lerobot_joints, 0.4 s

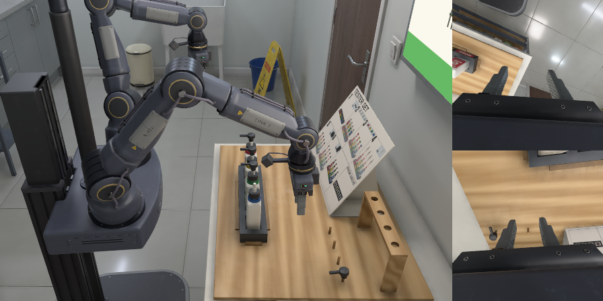R joints -16 41 -26 77 -4 60 4, 568 -246 167, 6 0 -100, 11 99 0, 39. L joints -9 -8 -15 108 -22 78 12, 320 329 295, 0 0 -100, -23 97 0, 67. Torso joints 538. Base. Camera 292 -1119 907, 7 84 -53, 100 -9 0
{"right_j1.pos": -15.9, "right_j2.pos": 41.0, "right_j3.pos": -26.2, "right_j4.pos": 77.0, "right_j5.pos": -3.6, "right_j6.pos": 59.9, "right_j7.pos": 3.5, "right_grip.pos": 36, "left_j1.pos": -9.1, "left_j2.pos": -8.2, "left_j3.pos": -14.5, "left_j4.pos": 108.4, "left_j5.pos": -22.3, "left_j6.pos": 78.5, "left_j7.pos": 12.0, "left_grip.pos": 61, "t1.pos": 538.2, "forward.pos": 0.0, "left.pos": 0.0, "turn_left.pos": 0.0}

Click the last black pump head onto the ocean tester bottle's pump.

{"right_j1.pos": -2.7, "right_j2.pos": 50.2, "right_j3.pos": -23.8, "right_j4.pos": 63.6, "right_j5.pos": -0.8, "right_j6.pos": 58.5, "right_j7.pos": -5.4, "right_grip.pos": 36, "left_j1.pos": -9.1, "left_j2.pos": -8.2, "left_j3.pos": -14.5, "left_j4.pos": 108.5, "left_j5.pos": -22.4, "left_j6.pos": 78.5, "left_j7.pos": 12.0, "left_grip.pos": 61, "t1.pos": 538.2, "forward.pos": 0.0, "left.pos": 0.0, "turn_left.pos": 0.0}
